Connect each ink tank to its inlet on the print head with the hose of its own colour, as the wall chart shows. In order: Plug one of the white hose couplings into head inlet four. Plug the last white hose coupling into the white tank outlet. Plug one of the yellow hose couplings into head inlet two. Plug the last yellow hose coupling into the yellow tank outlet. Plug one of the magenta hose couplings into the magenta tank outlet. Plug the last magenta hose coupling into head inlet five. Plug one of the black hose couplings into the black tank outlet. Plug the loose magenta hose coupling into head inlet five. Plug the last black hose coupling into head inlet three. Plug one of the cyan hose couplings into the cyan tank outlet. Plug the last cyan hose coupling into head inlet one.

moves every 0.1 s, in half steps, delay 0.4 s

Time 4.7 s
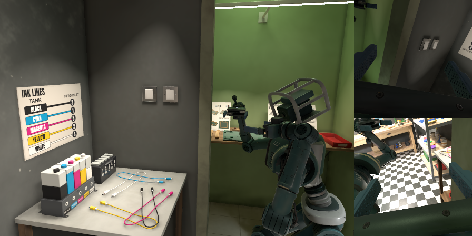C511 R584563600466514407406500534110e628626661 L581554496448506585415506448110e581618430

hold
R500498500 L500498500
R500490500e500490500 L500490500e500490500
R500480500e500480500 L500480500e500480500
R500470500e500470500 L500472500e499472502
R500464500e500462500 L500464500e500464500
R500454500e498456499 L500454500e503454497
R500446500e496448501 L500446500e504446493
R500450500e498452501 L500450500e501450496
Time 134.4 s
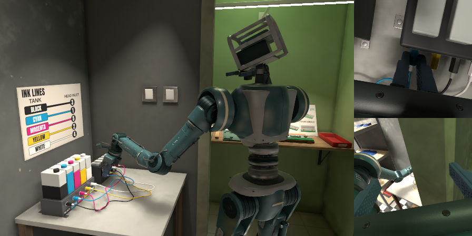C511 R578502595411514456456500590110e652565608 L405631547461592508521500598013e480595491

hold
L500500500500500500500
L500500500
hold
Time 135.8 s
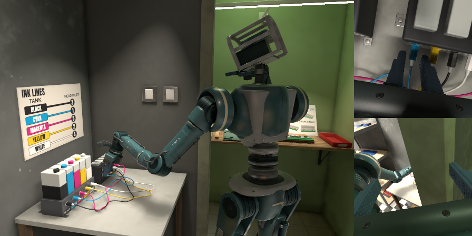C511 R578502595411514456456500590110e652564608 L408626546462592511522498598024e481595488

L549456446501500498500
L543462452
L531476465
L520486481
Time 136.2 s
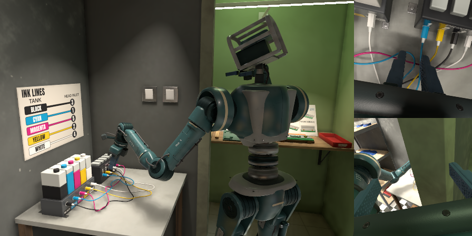C511 R578502595411514456456500590110e652564608 L419614536463592512523497597024e485597477

L509494492
hold
hold
hold
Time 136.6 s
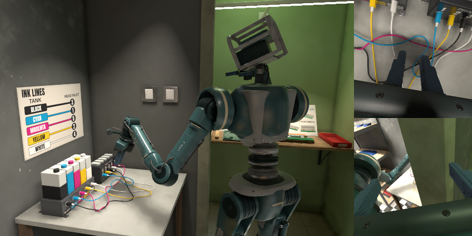C511 R578502595411514456456500590110e652564608 L428607527464592512523496597024e488598472

hold
hold
hold
hold
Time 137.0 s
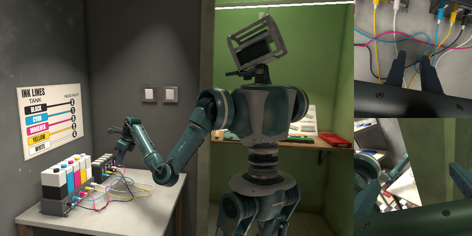C511 R578502595411514456456500590110e652564608 L428606527464593512523496597024e488598472

hold
hold
hold
hold
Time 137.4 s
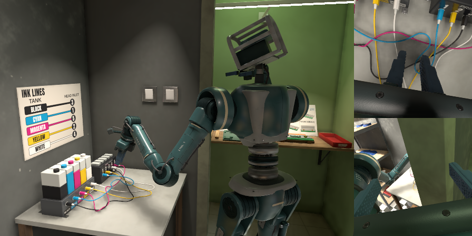C511 R578502595411514456456500590110e652564608 L428606527464593512523496597024e488598472

hold
hold
hold
hold
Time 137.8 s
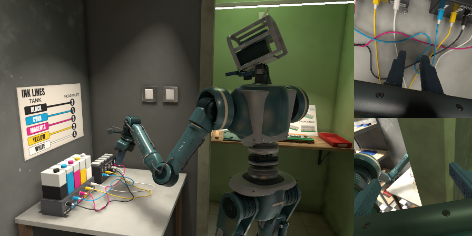C511 R578502595411514456456500590110e652564608 L428606527464593512523496597024e488598472

done
